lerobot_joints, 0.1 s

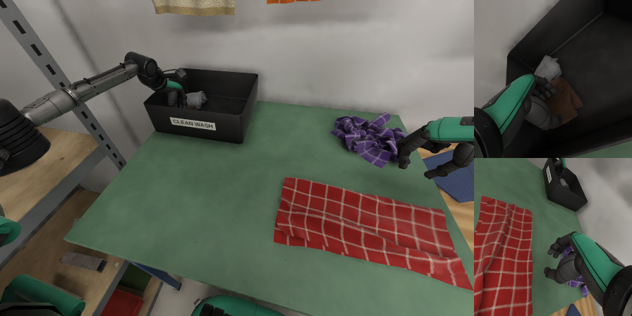R joints 59 70 -45 107 100 -71 -32, 478 -252 992, 0 0 -100, 48 88 0, 28, tips 15 25 124, 24 69 126, 7 68 125, -10 40 66, -21 39 60. L joints 80 56 -75 65 72 -56 16, 645 425 910, -7 0 -100, -99 -9 7, 49, tips 15 -14 124, 21 -79 125, 4 -78 125, -12 -78 122, -29 -77 110. Torso joints 256. Base. Head 17 41. Camera 128 25 1308, 64 22 -74, 29 -96 -3
{"right_j1.pos": 59.4, "right_j2.pos": 70.3, "right_j3.pos": -44.9, "right_j4.pos": 106.6, "right_j5.pos": 100.2, "right_j6.pos": -70.7, "right_j7.pos": -32.2, "right_grip.pos": 30, "right_thumb_x.pos": 14.9, "right_thumb_y.pos": 25.0, "right_thumb_z.pos": 124.5, "right_index_x.pos": 23.6, "right_index_y.pos": 68.6, "right_index_z.pos": 125.6, "right_middle_x.pos": 6.5, "right_middle_y.pos": 68.3, "right_middle_z.pos": 125.0, "right_ring_x.pos": -9.7, "right_ring_y.pos": 40.2, "right_ring_z.pos": 65.7, "right_little_x.pos": -21.4, "right_little_y.pos": 38.9, "right_little_z.pos": 59.6, "left_j1.pos": 80.1, "left_j2.pos": 55.8, "left_j3.pos": -74.6, "left_j4.pos": 64.6, "left_j5.pos": 72.3, "left_j6.pos": -55.9, "left_j7.pos": 15.8, "left_grip.pos": 51, "left_thumb_x.pos": 15.0, "left_thumb_y.pos": -14.3, "left_thumb_z.pos": 124.4, "left_index_x.pos": 21.0, "left_index_y.pos": -79.3, "left_index_z.pos": 125.0, "left_middle_x.pos": 4.2, "left_middle_y.pos": -78.1, "left_middle_z.pos": 125.2, "left_ring_x.pos": -12.5, "left_ring_y.pos": -77.8, "left_ring_z.pos": 121.7, "left_little_x.pos": -28.7, "left_little_y.pos": -76.7, "left_little_z.pos": 110.2, "t1.pos": 255.9, "forward.pos": 0.0, "left.pos": 0.0, "turn_left.pos": 0.0, "pan.pos": 17.3, "tilt.pos": 41.4}

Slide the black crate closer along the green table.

{"right_j1.pos": 59.4, "right_j2.pos": 70.3, "right_j3.pos": -44.9, "right_j4.pos": 106.6, "right_j5.pos": 100.2, "right_j6.pos": -70.7, "right_j7.pos": -32.2, "right_grip.pos": 30, "right_thumb_x.pos": 14.7, "right_thumb_y.pos": 24.9, "right_thumb_z.pos": 124.5, "right_index_x.pos": 23.6, "right_index_y.pos": 68.4, "right_index_z.pos": 125.6, "right_middle_x.pos": 6.6, "right_middle_y.pos": 67.9, "right_middle_z.pos": 125.3, "right_ring_x.pos": -9.8, "right_ring_y.pos": 40.0, "right_ring_z.pos": 66.2, "right_little_x.pos": -21.3, "right_little_y.pos": 38.9, "right_little_z.pos": 59.7, "left_j1.pos": 80.2, "left_j2.pos": 55.8, "left_j3.pos": -74.5, "left_j4.pos": 64.7, "left_j5.pos": 72.3, "left_j6.pos": -56.0, "left_j7.pos": 15.8, "left_grip.pos": 51, "left_thumb_x.pos": 15.3, "left_thumb_y.pos": -14.6, "left_thumb_z.pos": 124.6, "left_index_x.pos": 20.9, "left_index_y.pos": -78.8, "left_index_z.pos": 125.6, "left_middle_x.pos": 4.2, "left_middle_y.pos": -79.1, "left_middle_z.pos": 125.4, "left_ring_x.pos": -13.0, "left_ring_y.pos": -78.7, "left_ring_z.pos": 121.2, "left_little_x.pos": -27.7, "left_little_y.pos": -80.7, "left_little_z.pos": 109.1, "t1.pos": 255.9, "forward.pos": 0.1, "left.pos": 0.1, "turn_left.pos": 0.0, "pan.pos": 17.3, "tilt.pos": 41.3}
